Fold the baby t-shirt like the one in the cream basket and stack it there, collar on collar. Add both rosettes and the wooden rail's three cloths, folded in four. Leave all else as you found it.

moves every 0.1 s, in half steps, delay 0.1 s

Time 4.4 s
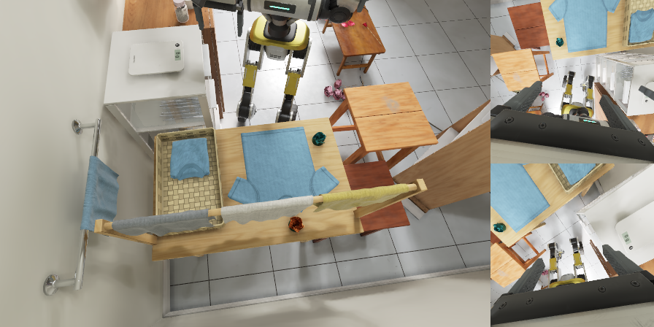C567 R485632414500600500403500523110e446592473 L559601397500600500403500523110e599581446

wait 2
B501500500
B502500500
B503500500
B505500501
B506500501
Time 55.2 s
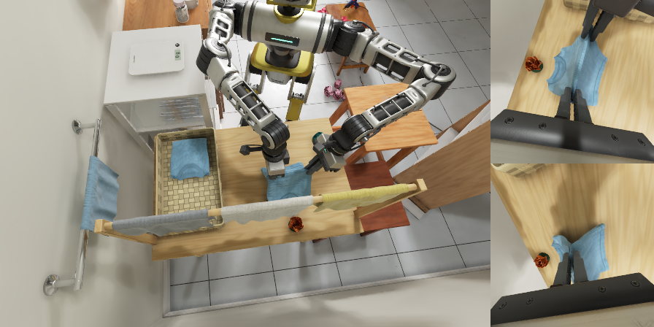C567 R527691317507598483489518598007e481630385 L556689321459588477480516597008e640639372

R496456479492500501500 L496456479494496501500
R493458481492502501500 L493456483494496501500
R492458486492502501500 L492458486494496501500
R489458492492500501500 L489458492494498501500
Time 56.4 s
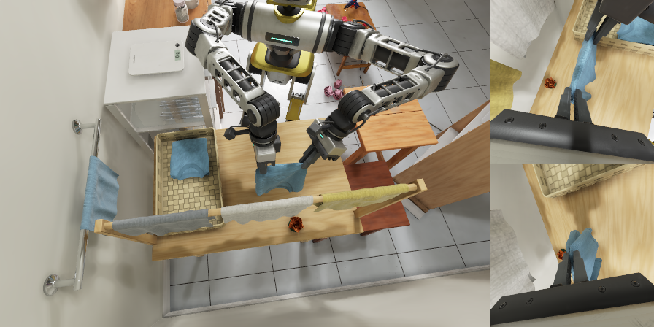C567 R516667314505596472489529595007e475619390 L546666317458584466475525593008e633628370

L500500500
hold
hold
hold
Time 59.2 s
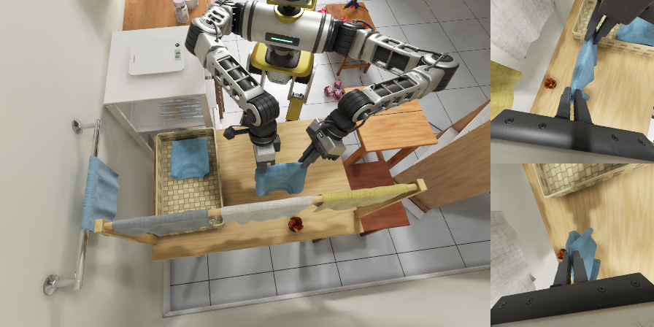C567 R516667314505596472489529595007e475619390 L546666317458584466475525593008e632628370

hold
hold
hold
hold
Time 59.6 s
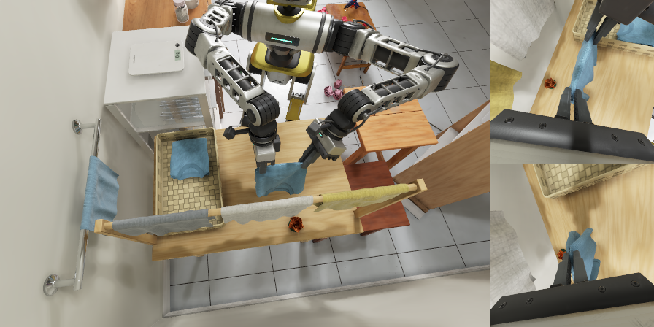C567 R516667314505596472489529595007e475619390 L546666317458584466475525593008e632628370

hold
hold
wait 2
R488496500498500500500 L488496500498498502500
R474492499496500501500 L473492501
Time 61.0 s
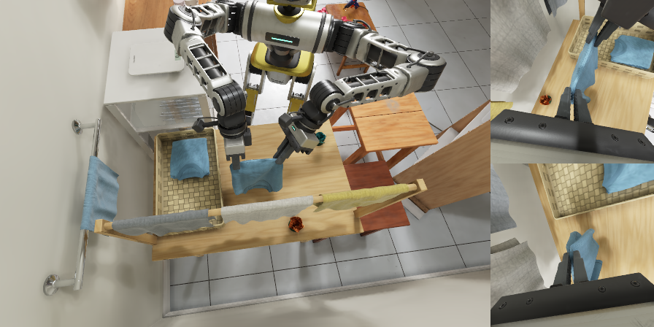C567 R496661314504594467488533594007e461615397 L525660318455580461471529591007e617622364

R439500500498500502500 L439500501
R437502499 L437500501498498502500
R435502499500502502500 L437500499497498504500
R435500499497502504500 L435498499e444494496
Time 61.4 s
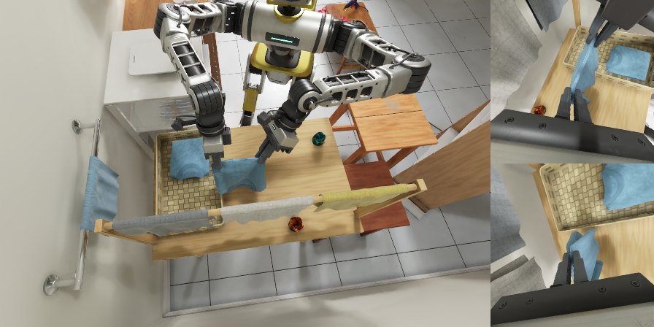C567 R482661314504594465488535593007e453616400 L512659318454579459470529591007e606621362

R435498499 L435498499499500504500e441494498
R435498499 L437500499
R437500499498500502500 L437502499498500502500
R439502500 L437500499497500504500
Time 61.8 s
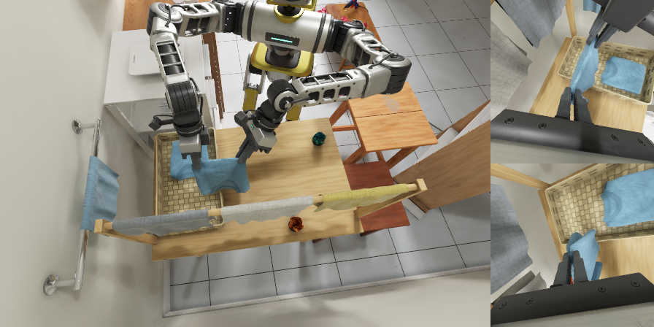C567 R468660314502593464488536593007e447617403 L498659318453578459469529590007e593620361

R437500501498500502500 L439498501497498504500
R439500500 L441500502
R443502500498500502500 L443502502498500502500
R445502503497500504500 L445502501497500504500e449504511
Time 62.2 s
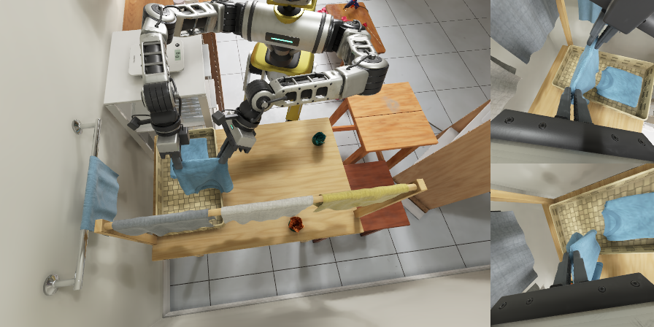C567 R455661314501593463487537592007e442619405 L484659318452577457468530590007e580622361

R449502503 L449502503e451502514
R453506504500500502500 L453506504499500504500
R457522505500500502500 L456522507
R460536507499500504500 L462536508
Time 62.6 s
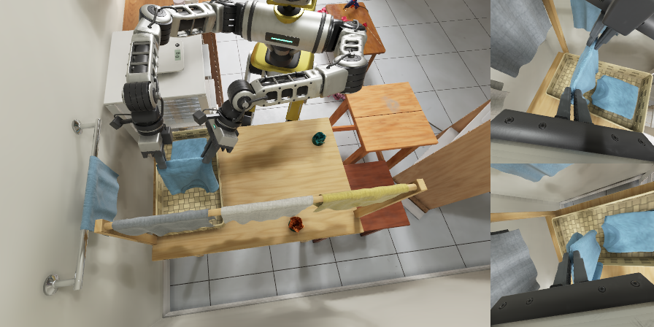C567 R444661315500593462487537592007e439621407 L473660319450575456467530589007e569623364

R468538507 L468538507500500502500
R479528504 L479528504
R489516502 L489514502
hold
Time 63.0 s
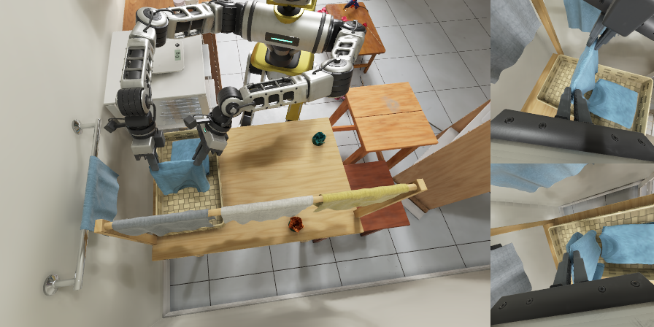C567 R437669316498593462486537592007e435625409 L466667320449574457467530590007e563628364

hold
hold
hold
hold
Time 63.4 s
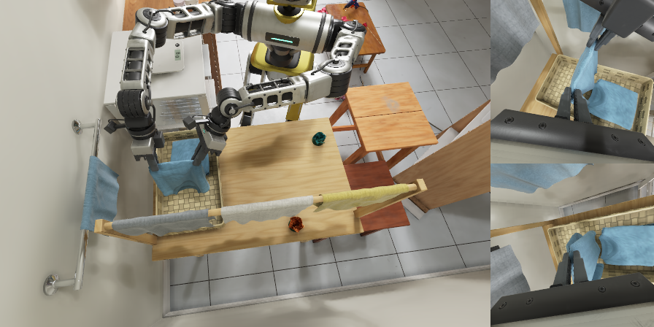C567 R436669316498593462486537592007e435625409 L466668320449574456467530589007e563628365

hold
hold
hold
hold
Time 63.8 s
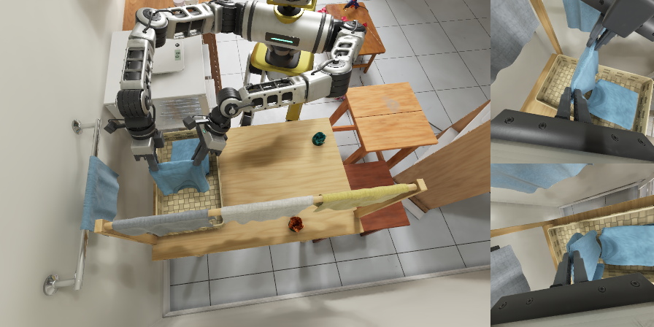C567 R436669316498593462486537592007e435625409 L466668320449574456467530589007e563628365

hold
hold
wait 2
R500502500 L500502500
R500508502 L500510500498498502500
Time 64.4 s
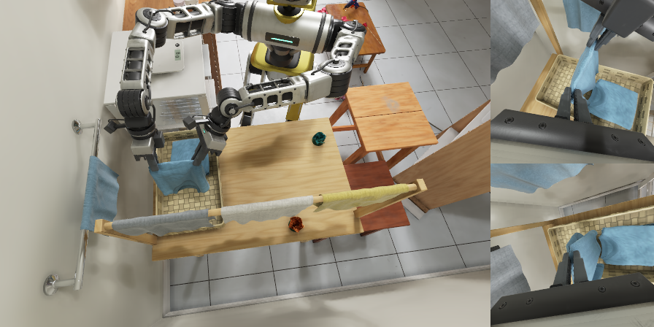C567 R436669316498593462486537592007e435625409 L466668320449574456467530589007e563628365

R500518502498500500500 L500520502
R500530502496500497500 L499530504498498500500
R500538502496500497500e488508510 L499536504
R499538504496500497500 L499538504498498500500e498504500
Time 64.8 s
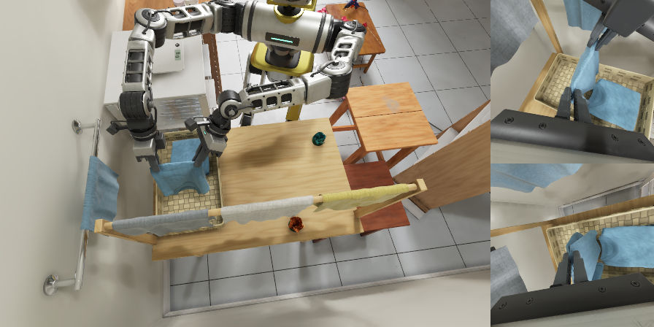C567 R436673316499592461486538591007e433626410 L466672320450574455465531589007e563629364

R499534506 L501534506496498499500
R498528514496498499500 L500528514496498499500
R498524522494498499500 L496522522496498499500
R496516532494500499500 L494516532496496499500
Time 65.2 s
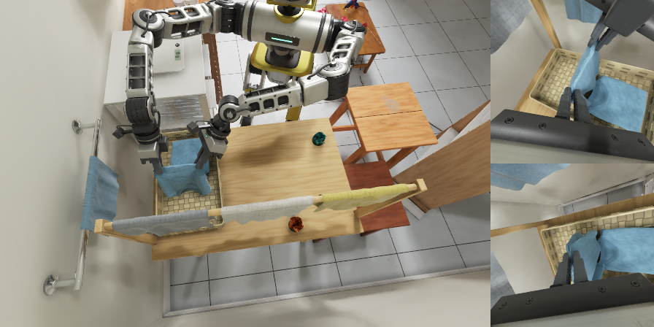C567 R436681318500591459486540590007e430628413 L466679322451573453464533587007e563630364

R495514538494500499500 L495514538
R495514538498500500500 L497514540
R495514538 L495514538
R495512538502500500500 L495514538502502500500
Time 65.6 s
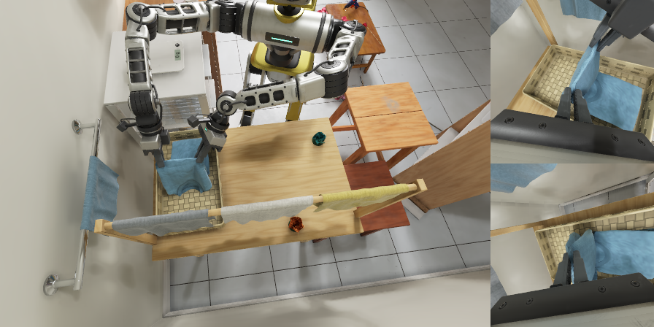C567 R435684326501590456487544589007e424629421 L465683329452572450463535586007e561629365

R495512538504500501500 L495512538
R496512536 L496512536502502500500e495490507
R496512536 L496512536502502500500e493492507
R495510530502500498500 L497508530
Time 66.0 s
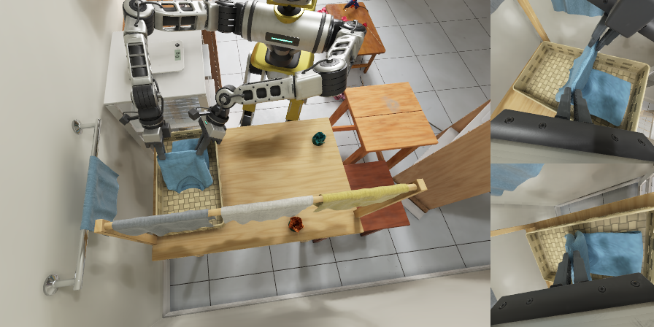C567 R434687334500591458487542590007e420630427 L464686337451572452464534587007e560628366

R498506522 L496506522502500500500
R500504510502500500500 L498504512
R499500504
hold
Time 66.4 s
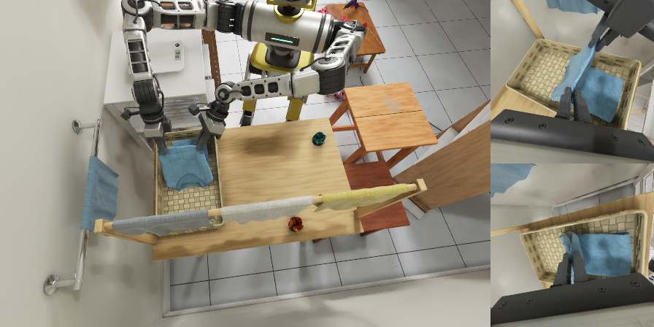C567 R434688339501591459487541590007e418631431 L463687342451573453464533587007e559627366

hold
hold
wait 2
R499506506502500500500 L501506506502502500500
R498514514 L500512514
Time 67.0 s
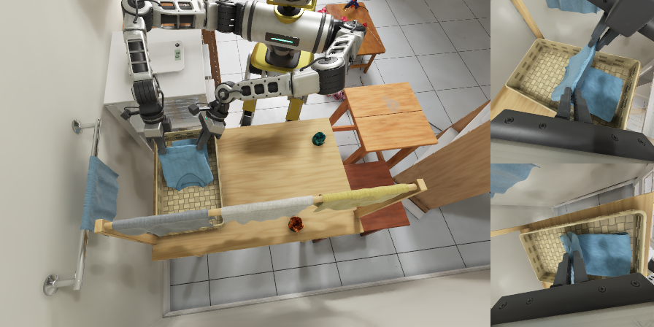C567 R433688339500591459487540590007e418631431 L463687342450573453464532588007e559627366

R496522524506500499500 L496520524504504499500
R497524530508500499500 L494526532507506497500
R496526532508500499500 L496528532508506499500
R496528532508500499500 L496528532508504499500
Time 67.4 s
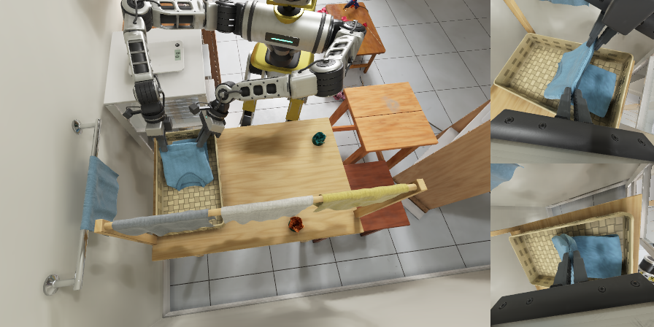C567 R433693344501593464487536592006e417632433 L462692348450575457468529590007e559629366

R496530532510500500500 L496528532508506499500
R494530532510502500500 L496530532508506499500
R497530530510500500500 L497530530508506499500e494510501
R497532530513500498500 L497530530508506499500
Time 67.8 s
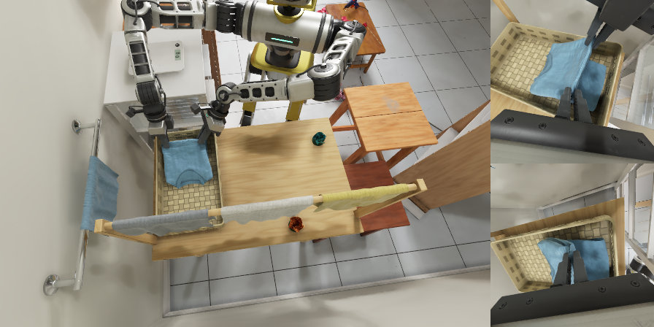C567 R432699351501595470488530595007e416634436 L461698355448578464471524593007e558633365

R497532528513500498500 L497532528508506499500
R496532526510500500500 L497534526510506500500
R496534524510500500500 L498536524511508498500
R498536522513500498500 L496534522509506497500
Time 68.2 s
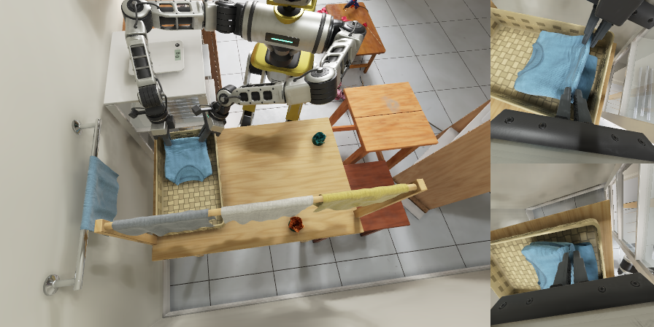C567 R431706357501598478487522597006e415636437 L461705360447580472476517595007e557636365

R499530516510500500500 L497528516506504499500
R498520510506500499500 L498520512504504499500
R499510506 L501510506
R500504502 L500504502502500500500
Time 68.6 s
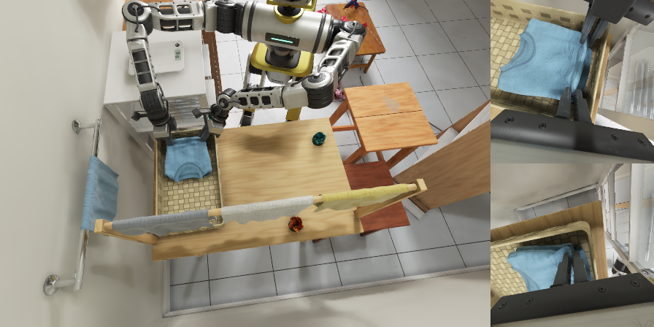C567 R431712360502599484488516598006e415638436 L460711364447582477479514597007e556640365

hold
hold
hold
R500502500 L500502502
R500504502500500500510 L500504502500500500510
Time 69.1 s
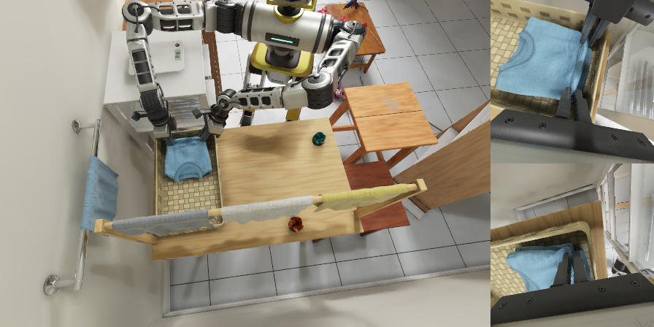C567 R431712360502599484488516598007e415638436 L460711364447582478479513597007e556641365

L499504504
R500502502500500500503
R500492502502500500500 L500492502500502500500
R500480502502500500505 L500480502502502500507
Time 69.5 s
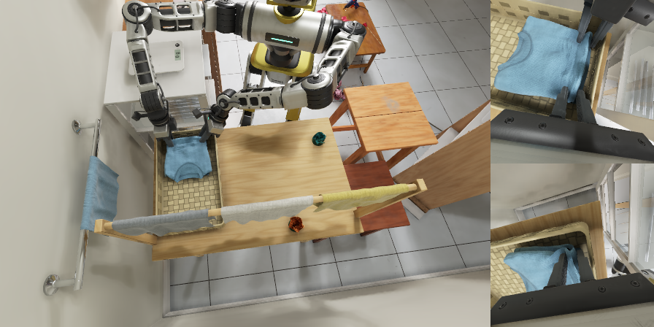C567 R431713360502599484488516598020e415638437 L460711364447582478479513597017e556641365

R500464500504500501500 L500464500504502499500e508478499
R500454500504500501503 L502454498504502499504e508474499
R501450496504500501500 L501448496503502496500e510476500
R501450492504500501504 L501450494505502497503e506478501
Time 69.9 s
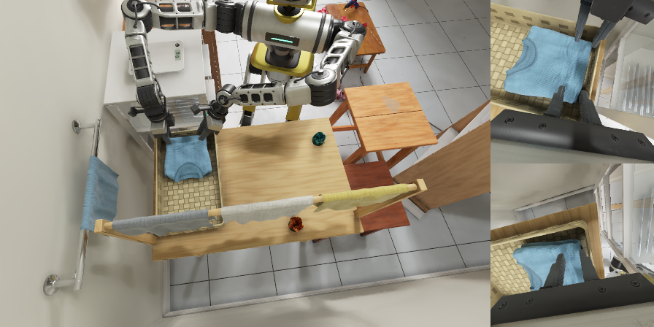C567 R431704360502599487488513598028e415636437 L460703364447583480481511598028e557637365

R502454490504500501500 L502456490505502495500e506482501
R502460490504500501504 L506464489503502494503
R504466489504500501500 L516470489503502492500
R506470487504500501504 L528476489504502490503
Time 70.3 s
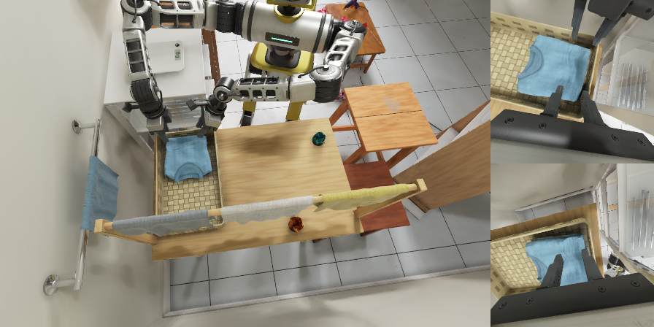C567 R431695358501599490488510599036e417632435 L461694362450585484483509598034e559634365

R511472484 L537478488504502490500
R511472484502500500504 L545480488504500490503
R513474482504500501500 L551480487503500492500
R515476482504500501504 L555482487503502492503
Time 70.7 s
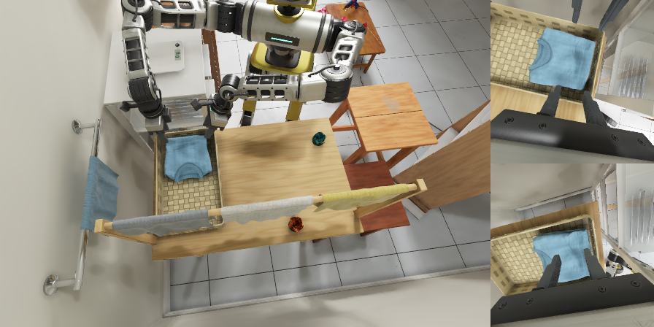C567 R433689355501600492488508599044e419630431 L470689360456589487484507598040e564631363

R515476482 L555482487504502490500e540484491
R513476482502500500500 L553482489504500490500e538482494
R511480486 L543486489503500492500e529488495
R508484489 L528490491503502494500e519492497
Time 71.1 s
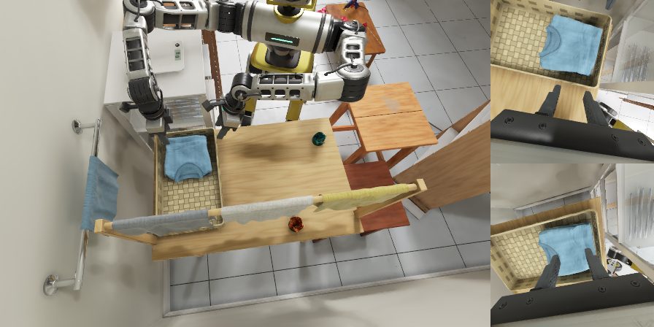C567 R436684351501600494488506599048e422627426 L481685357462592489485506599043e573628361

L513494496e508496499
R500498498500500500503 L504498499500500498500
hold
R500500500
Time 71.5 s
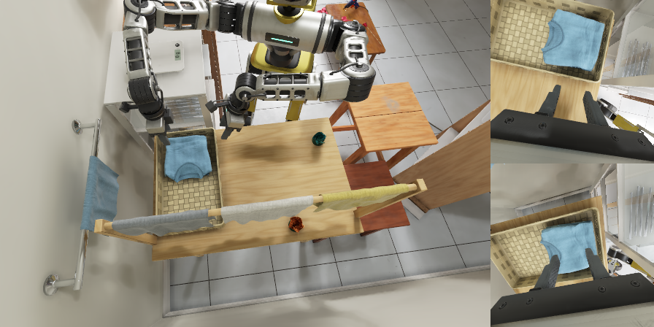C567 R437682350501600494487506599051e423626424 L484684356463593490486505599043e576627360

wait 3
B501500500
B503500499
B506500498
B506500498
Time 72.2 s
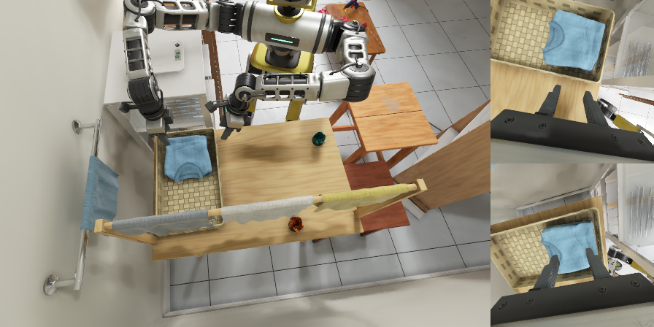C567 R437682350501600494488506599051e423626424 L484684356463593490486505599043e576627360

B504500499
hold
hold
hold
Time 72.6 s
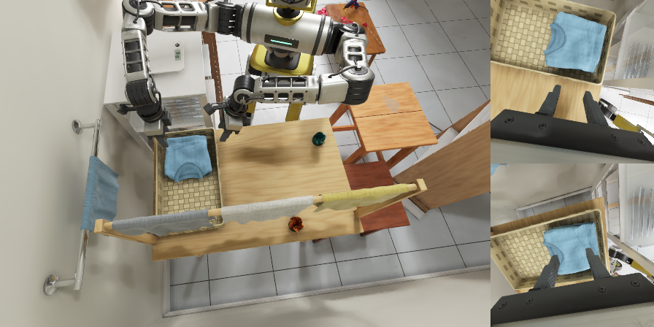C567 R436682349501600494488506599051e423626423 L483684354463593490486505599043e575627358

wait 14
R502500500 L502498498
R516500501500500498500 L517492495498500500500
R532500502501500496503 L536482490494498497500
R554500505503502492500 L560472482490496496500
